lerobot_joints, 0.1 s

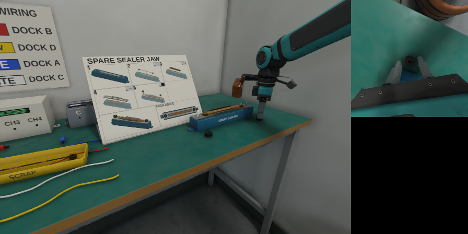R joints 23 -4 118 0 66 -51, 546 -205 30, 0 0 -100, -46 89 0, 42. Camera 230 461 278, 76 -54 -37, -58 -81 -1
{"j1.pos": 23.0, "j2.pos": -3.9, "j3.pos": 117.8, "j4.pos": 0.3, "j5.pos": 65.9, "j6.pos": -50.5, "grip.pos": 38}

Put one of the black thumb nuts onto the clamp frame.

{"j1.pos": 23.0, "j2.pos": -3.7, "j3.pos": 118.5, "j4.pos": 0.3, "j5.pos": 64.9, "j6.pos": -50.6, "grip.pos": 38}
